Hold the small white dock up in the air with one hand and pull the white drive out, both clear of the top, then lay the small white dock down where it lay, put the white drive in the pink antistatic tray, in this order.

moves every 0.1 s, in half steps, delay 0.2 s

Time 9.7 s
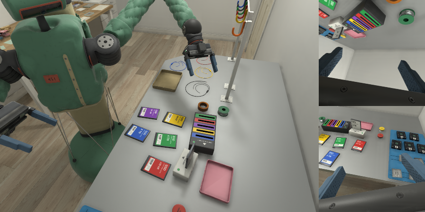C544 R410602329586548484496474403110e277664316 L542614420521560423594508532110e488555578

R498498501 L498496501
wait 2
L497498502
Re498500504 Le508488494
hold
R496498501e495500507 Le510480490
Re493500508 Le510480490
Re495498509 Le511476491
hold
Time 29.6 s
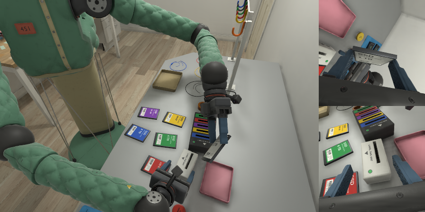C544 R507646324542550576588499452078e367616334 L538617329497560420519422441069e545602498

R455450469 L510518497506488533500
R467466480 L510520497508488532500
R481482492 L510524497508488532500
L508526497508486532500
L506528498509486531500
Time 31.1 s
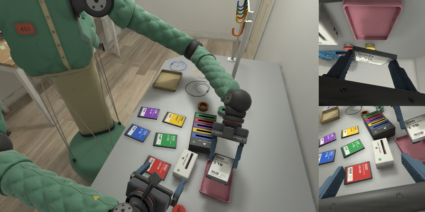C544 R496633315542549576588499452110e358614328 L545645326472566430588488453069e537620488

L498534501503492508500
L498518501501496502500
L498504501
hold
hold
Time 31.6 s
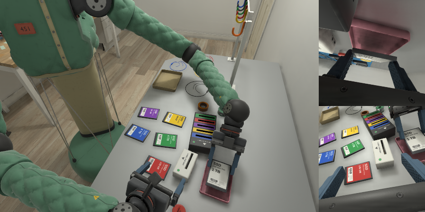C544 R496633315542550576588499452110e358614328 L545654326471567431592500461069e535623488

hold
hold
hold
L500494503
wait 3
L493504491505500496500
L488514481511500494500
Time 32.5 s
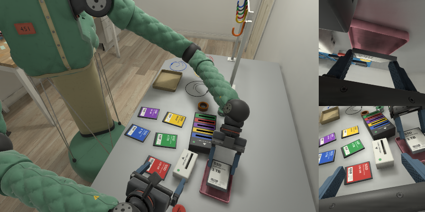C544 R496633315542549576588499452110e358614328 L545654326471567431592500461069e535623488

L489520483512500496500
L493524491509500495500e493518465
L495524497
L497520500502500499510
L497514502500500500503
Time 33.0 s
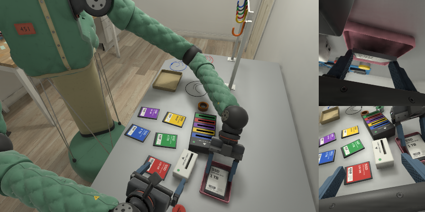C544 R496634315542549576588499452110e358614328 L543660322473573437592500461069e535624482

hold
R498496501
hold
hold
R497496502
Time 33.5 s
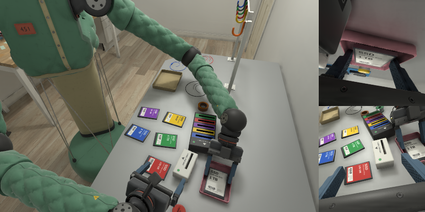C544 R496633315542549576588499452110e359614328 L543662322473573437592500461072e534625482

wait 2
L498482501
L497466500
L496450501
L491442505
L481428512
L469424519500500500538
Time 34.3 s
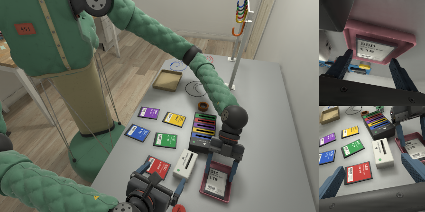C544 R496633315542549576588499452110e358614328 L542654323473573437592500461072e537621482

L459422522e511482507
L459430522
L465446517
L476462511
L488480507
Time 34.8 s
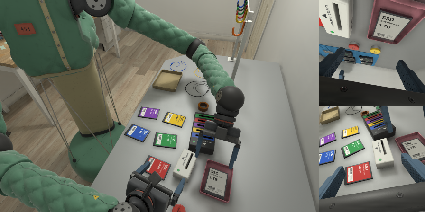C544 R496633315542549576588499452110e358614328 L534637327474573437592499461110e541614487

L495490504
hold
hold
hold
hold
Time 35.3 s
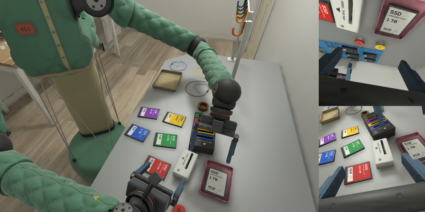C544 R496633315542549576588499452110e359614328 L532633328473573437592500461110e541613488

hold
hold
hold
hold
hold
